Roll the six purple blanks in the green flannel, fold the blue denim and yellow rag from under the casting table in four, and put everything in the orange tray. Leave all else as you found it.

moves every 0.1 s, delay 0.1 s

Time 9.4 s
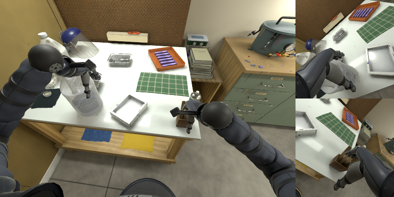C550 R545618318500600500508500600096t515488623i521606624m504606625r487607622l472604602e607610265 L440594346500600500492500400096t515512623i521394624m504394625r488393622l472396602e383588280 E505550

hold
E491500
E469500
E436500
E403500
E376501
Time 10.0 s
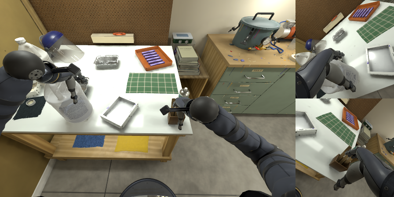C550 R525618326500600500487500599096t515488623i521606624m504606625r487607622l472604602e597610287 L417594330500600500513500401096t515512623i521394624m504394625r488393622l472396602e375588254 E493550

E361501
E359501
E371500
E396500
E431500
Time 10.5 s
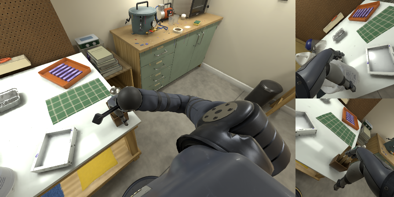C550 R458618318500600500426500567096t515488623i521606624m504606625r487607622l472604602e537610335 L373594252500600500574500433096t515512623i521394624m504394625r488393622l472396602e389588167 E452550

hold
hold
hold
hold
hold
hold
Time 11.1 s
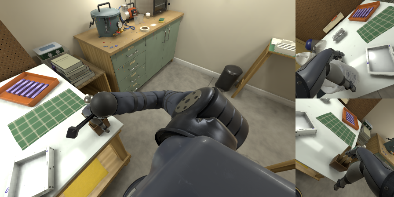C550 R447618312500600500418500557096t515488623i521606624m504606625r487607622l472604602e524610339 L371594235500600500582500443096t515512623i521394624m504394625r488393622l472396602e398588153 E445550

hold
E489496
E464486
E432474
E406464
E398461
E412466
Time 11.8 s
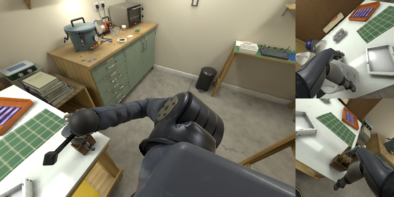C544 R426620292500600500405500532096t515488623i521606624m504606625r487607622l472604602e492612340 L375596197500600500595500468096t515512623i521394624m504394625r488393622l472396602e424591126 E429544

E443477
hold
hold
hold
hold
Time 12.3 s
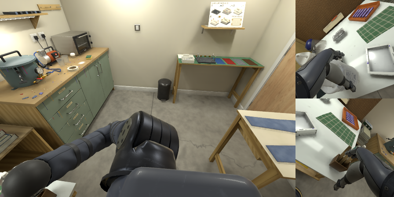C538 R413622270500600500400500507096t515488623i521606624m504606625r487607622l472604602e465615333 L387599166500600500600500493096t515512623i521394624m504394625r488393622l472396602e452593109 E414538

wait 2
E501501
E515504
E541510
E574518
E605525
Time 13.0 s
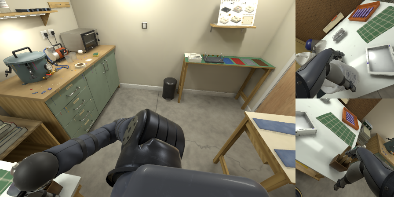C540 R419622282500600500402500520096t515488623i521606624m504606625r487607622l472604602e479614337 L379598182500600500598500480096t515512623i521394624m504394625r488393622l472396602e437592117 E422540

E630531
E646535
E651536
E644535
E626530
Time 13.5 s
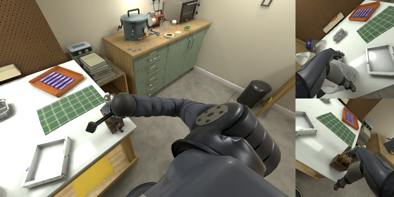C550 R477618325500600500442500581096t515488623i521606624m504606625r487607622l472604602e559610325 L380594279500600500558500419096t515512623i521394624m504394625r488393622l472396602e379588192 E465550

E598524
E563515
hold
hold
hold
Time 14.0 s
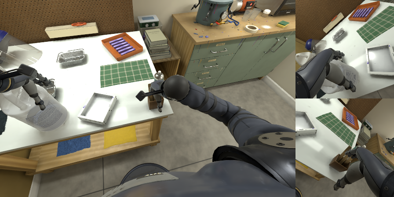C555 R512616329500600500473500596096t515488623i521606624m504606625r487607622l472604602e588609300 L404592319500600500527500404096t515512623i521394624m504394625r488393622l472396602e373587238 E485555

hold
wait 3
R500498500 L500498500
R500493500e500493500 L500493500e500493500
R500486500e500485499 L500486500e500485499
R500479500e500479500 L500479500e500479500
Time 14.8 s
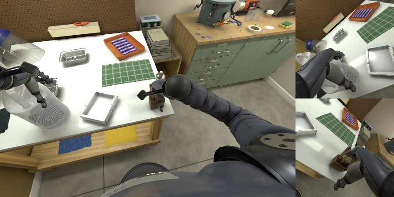C555 R512616329500600500474500597096t515488623i521606624m504606625r487607622l472604602e588608300 L405592319500600500526500403096t515512623i521394624m504394625r488393622l472396602e373586238 E485555

R500475499e499478502 L500475499e500478502
R500474499e498478503 L500474500e500477503
R500477500e499479501 L500477500e500478502
R500479500e500479500 L501479500e500479500
R500480500e500479499 L501479500e500479500
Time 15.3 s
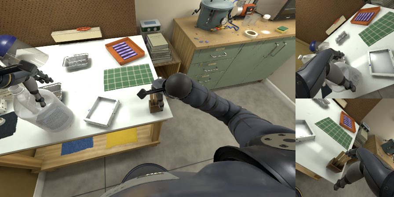C555 R512614329500600500474500597096t515488623i521606624m504606625r487607622l472604602e588608301 L405591319500600500526500404096t515512623i521394624m504394625r488393622l472396602e373586239 E485555

R500480500e501479499 L500479500e500479499
R501478500e500478500 L500478500e500479500
R501478500e500479500 L500479500e500479500
R500479500e500479500 L500479500e500479500
R500480500e500479500 L500480500e500479499
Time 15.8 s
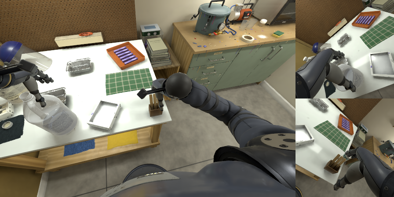C555 R512615329500600500474500597096t515488623i521606624m504606625r487607622l472604602e588608301 L405591319500600500526500403096t515512623i521394624m504394625r488393622l472396602e373586239 E485555

R500479500e500479500 L500479499e500479499
R500479499e500479500 L500479499e500479499
R500482499e502480498 L500482500e500480498
R500488500e503483496 L500488500e500484497
Re502491497 Le500492497
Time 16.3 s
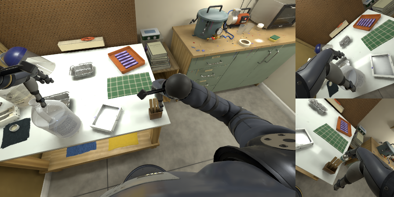C555 R512616329500600500474500597096t515488623i521606624m504606625r487607622l472604602e588608300 L405592319500600500526500403096t515512623i521394624m504394625r488393622l472396602e373586239 E485555

hold
hold
hold
hold
hold
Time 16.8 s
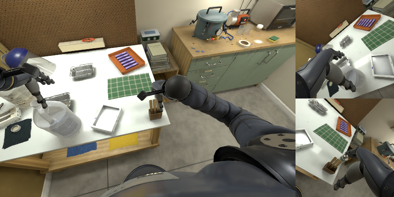C555 R512616329500600500474500597096t515488623i521606624m504606625r487607622l472604602e589609300 L405593319500600500526500403096t515512623i521394624m504394625r488393622l472396602e373587238 E485555

B500500497
B500500490
B500500481
B500500473
R502499500 L502499501 B500500467
R502499500 L502499501 B500500460
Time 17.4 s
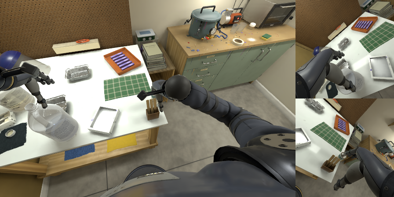C555 R512616329500600500474500597096t515488623i521606624m504606625r487607622l472604602e590609299 L405593319500600500526500403096t515512623i521394624m504394625r488393622l472396602e374587240 E485555

B500500453
B500500446
B500500440
R501500500 B500500435
L502500501 B500500431
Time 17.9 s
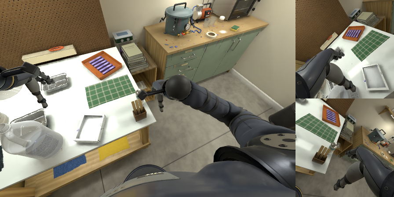C555 R513616329500600500474500597096t515488623i521606624m504606625r487607622l472604602e591608298 L405592319500600500526500403096t515512623i521394624m504394625r488393622l472396602e374587242 E485555

B500500427
B500500423
B500500419
R501500499 B500500417
B500500416
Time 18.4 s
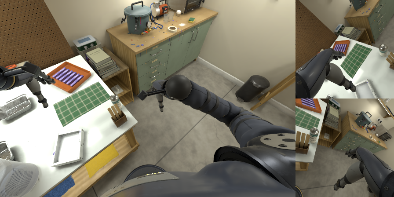C555 R513616329500600500474500597096t515488623i521606624m504606625r487607622l472604602e592608297 L405593320500600500526500403096t515512623i521394624m504394625r488393622l472396602e374587243 E485555

B500500415
B500500415
B500500416
B500500417
B500500419
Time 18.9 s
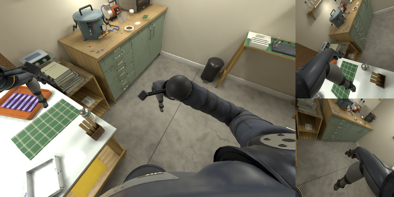C555 R513616329500600500474500597096t515488623i521606624m504606625r487607622l472604602e592608297 L405593320500600500526500403096t515512623i521394624m504394625r488393622l472396602e374587243 E485555

B500500422
B500500426
B500500430
B500500435
L499499499 B500500441
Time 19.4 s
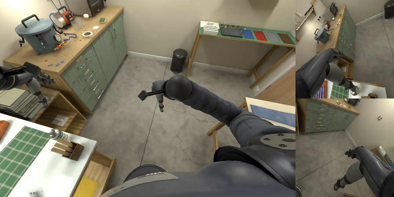C555 R513616329500600500474500597096t515488623i521606624m504606625r487607622l472604602e591608298 L405593320500600500526500403096t515512623i521394624m504394625r488393622l472396602e374587242 E485555

R499500500 B500500447
B500500453
B500500460
B500500467
L499500499 B500500474
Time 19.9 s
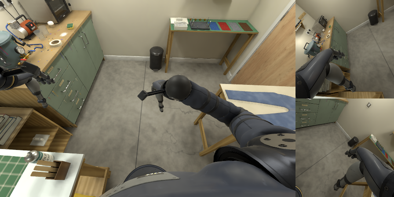C555 R513616329500600500474500597096t515488623i521606624m504606625r487607622l472604602e590608299 L405592319500600500526500403096t515512623i521394624m504394625r488393622l472396602e373587240 E485555

R499499500 B500500481
B500500490
L499500499 B502500497
R499500499 B508500500
B518500500
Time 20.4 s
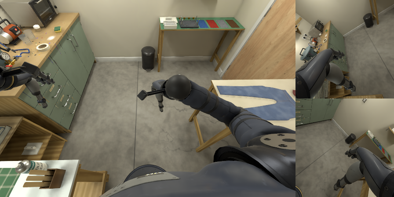C555 R512616329500600500474500597096t515488623i521606624m504606625r487607622l472604602e588609301 L405592319500600500526500403096t515512623i521394624m504394625r488393622l472396602e373587240 E485555

B529500500
B539500501
B547500501
B555500500
B561500500
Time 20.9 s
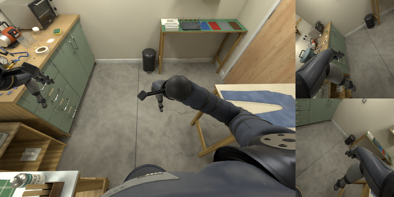C555 R512616329500600500474500597096t515488623i521606624m504606625r487607622l472604602e588609303 L405592319500600500526500403096t515512623i521394624m504394625r488393622l472396602e372587242 E485555

B565500500
B567500500
B568500500
R500500501 B567500500
B564500500
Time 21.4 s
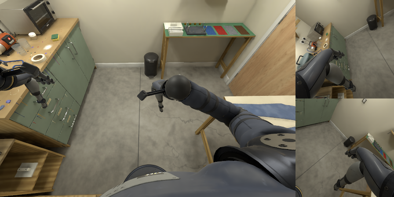C555 R512616329500600500474500597096t515488623i521606624m504606625r487607622l472604602e588609303 L405592319500600500526500403096t515512623i521394624m504394625r488393622l472396602e372587242 E485555

B560500500
B554500500
B546500500
B537500500
B527500500
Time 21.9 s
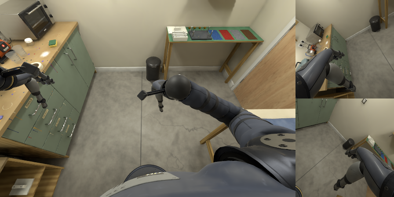C555 R512616329500600500474500597096t515488623i521606624m504606625r487607622l472604602e588608301 L405593319500600500526500403096t515512623i521394624m504394625r488393622l472396602e373586239 E485555

B517500500
hold
B503500504
B505500511
B510500520
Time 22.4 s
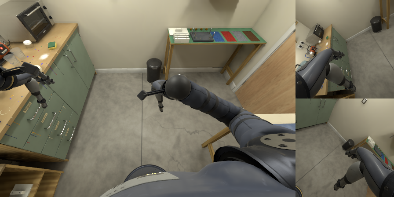C555 R512616329500600500474500596096t515488623i521606624m504606625r487607622l472604602e588609301 L405592319500600500526500403096t515512623i521394624m504394625r488393622l472396602e373587239 E485555

R498501503 B514500528
L497502503 B519501536
R498501502 B523501543
B526501549
B529501554
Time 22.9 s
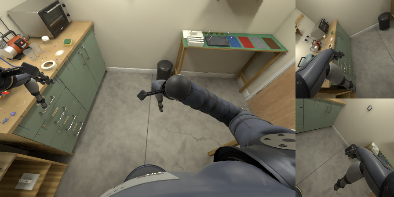C555 R512616329500600500474500597096t515488623i521606624m504606625r487607622l472604602e586609303 L405592319500600500526500403096t515512623i521394624m504394625r488393622l472396602e372586237 E485555

B532502561
R499500501 B534502567
L498501501 B537502570
B539503574
B541503579
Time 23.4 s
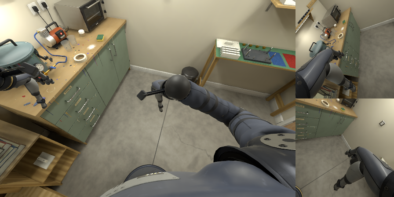C555 R512616329500600500474500597096t515488623i521606624m504606625r487607622l472604602e585609305 L404592319500600500526500403096t515512623i521394624m504394625r488393622l472396602e371586236 E485555

B543503581
B544503581
R499500500 B544504584
B544504585
B545504583
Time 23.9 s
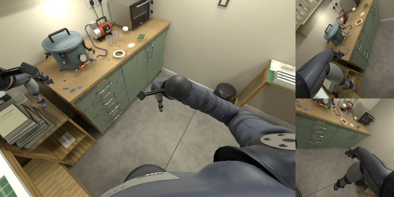C555 R512616329500600500474500596096t515488623i521606624m504606625r487607622l472604602e584609305 L404592319500600500526500403096t515512623i521394624m504394625r488393622l472396602e371586236 E485555

L499500498 B544504581
B543504580
B542503578
B540503574
B538503572
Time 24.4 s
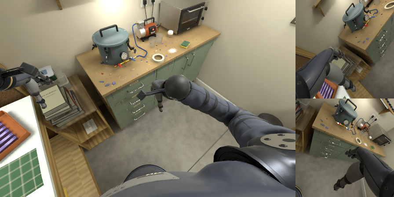C555 R512616329500600500474500597096t515488623i521606624m504606625r487607622l472604602e585609304 L404592319500600500526500403096t515512623i521394624m504394625r488393622l472396602e372586236 E485555

L500500499 B536503568
B533503562
B530502556
B527502549
B523502543
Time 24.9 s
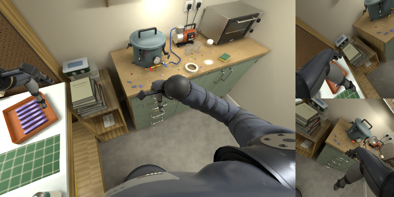C555 R512616329500600500474500597096t515488623i521606624m504606625r487607622l472604602e587609303 L405593319500600500526500403096t515512623i521394624m504394625r488393622l472396602e373586237 E485555

B519502537
L501499499 B516501529
B512501522
R502500499 B508501516
L502499500 B504501509
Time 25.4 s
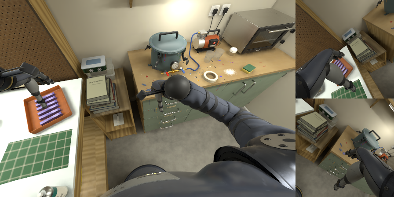C555 R512616329500600500474500597096t515488623i521606624m504606625r487607622l472604602e588609300 L405593319500600500526500403096t515512623i521394624m504394625r488393622l472396602e373586237 E485555

R502499499 B505501504
B513501502
B525501501
B537501497
B547500493
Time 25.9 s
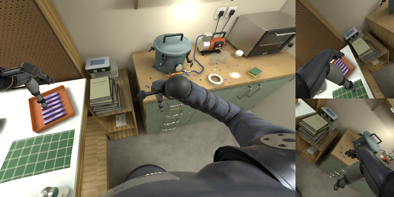C555 R512616330500600501474499596096t515488623i521606624m504606625r487607622l472604602e587609305 L405592320500600501526501404096t515512623i521394624m504394625r488393622l472396602e372587243 E485555

B555500493
B561500493
L501500500 B564500494
B565499494
B564499495
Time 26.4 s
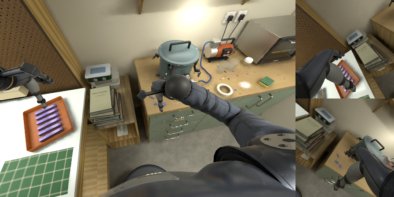C555 R512616329500600500474500597096t515488623i521606624m504606625r487607622l472604602e587609304 L405592319500600500526500403096t515512623i521394624m504394625r488393622l472396602e372587242 E485555

B561499496
B556499497
B548499497
B537499498
B526499499
